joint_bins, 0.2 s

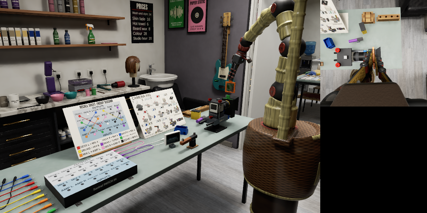R joints 45 -7 27 98 17 48 -49, 461 -340 361, 33 -2 -94, -10 -100 -1, 5. Torso joints 238. Base. Camera -240 1340 629, 61 -74 -27, -77 -64 -1

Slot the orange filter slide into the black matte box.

128 129 131 130 130 122 125 0 128 128 128 128
